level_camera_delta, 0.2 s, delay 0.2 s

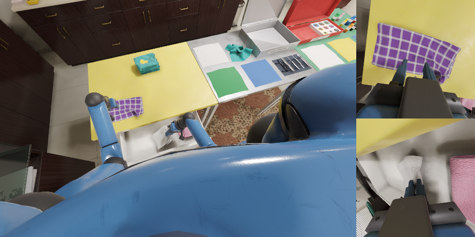R -75 885 286, -61 77 -18, 73 63 25, 8. L -409 717 406, -12 92 36, 95 1 31, 43. Base. Camera 1637, 0 91 42, 100 0 0

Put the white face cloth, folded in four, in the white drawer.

R519521506496500507496 B500500500
